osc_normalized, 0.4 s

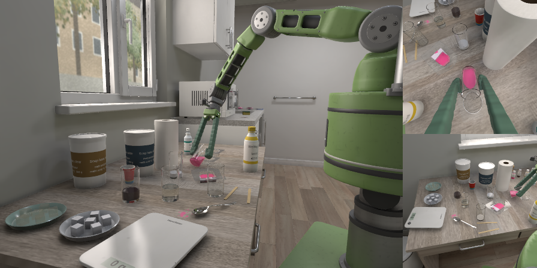R 722 73 832, -6 46 -89, 99 11 -1, 58. Camera 0 940 1084, 63 -76 -14, -77 -64 1

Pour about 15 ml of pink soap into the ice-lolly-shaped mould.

[-0.001, -0.014, -0.033, 0.254, 0.019, -0.007, 0.31]
